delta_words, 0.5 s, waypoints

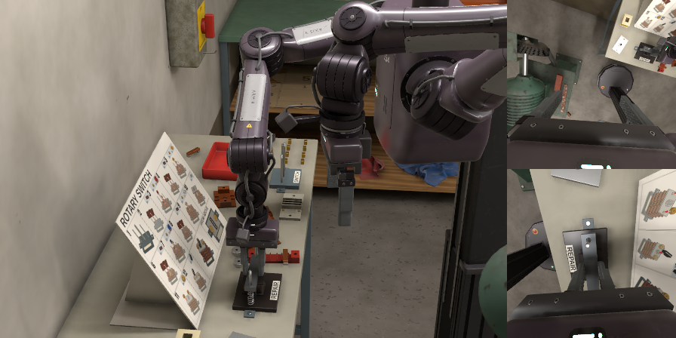R -19 1001 1395, 0 100 0, -99 0 13, 24. L 125 622 1055, 0 100 0, -6 0 100, 110. Base. Camera 1068, -1 47 88, 100 2 0

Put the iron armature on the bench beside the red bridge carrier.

R up 31 tipaway 0 close 8 L right 0 B500500500
